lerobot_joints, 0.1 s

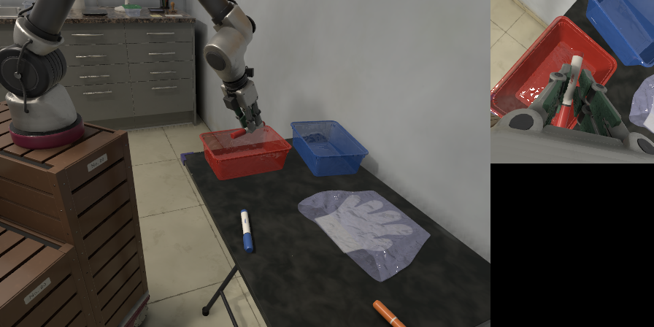R joints 65 28 110 43 28 100, 523 -584 155, 44 -17 -88, -37 -93 0, 16. Camera -344 -890 562, 81 29 -51, 37 -93 6
{"j1.pos": 65.5, "j2.pos": 27.9, "j3.pos": 109.5, "j4.pos": 43.3, "j5.pos": 28.3, "j6.pos": 99.9, "grip.pos": 14}

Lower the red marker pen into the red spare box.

{"j1.pos": 63.5, "j2.pos": 28.2, "j3.pos": 112.2, "j4.pos": 46.4, "j5.pos": 26.1, "j6.pos": 97.2, "grip.pos": 0}
